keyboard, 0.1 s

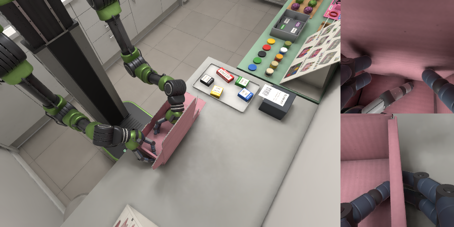R -154 820 252, 58 67 -46, -57 -6 -82, 5, tips 0 -12 144, 12 10 147, -12 9 145. L -105 822 347, -53 69 -49, 74 10 -66, 62, tips 0 39 145, 12 -39 146, -12 -40 147. Base. Camera 844, -8 87 49, 100 9 0

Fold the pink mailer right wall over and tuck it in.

R> x5
